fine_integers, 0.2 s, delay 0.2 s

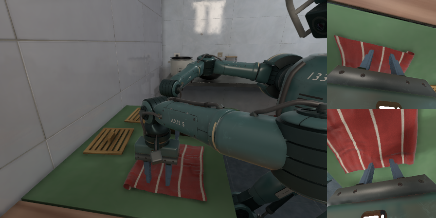R 505 -84 39, 0 0 -100, 99 -15 0, 44. L 532 140 40, 0 1 -100, 99 -16 0, 44. Base. Camera 489 530 398, 6 -93 -35, -100 -6 -2
50473,-8382,3893,23800,20496,-40,4378,53209,13958,3995,-23889,-20361,-97,4437,0,0,0

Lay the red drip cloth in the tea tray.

50333,-8566,3079,23852,20462,-54,4378,53370,13728,3215,-24023,-20303,5,4437,7,1,0
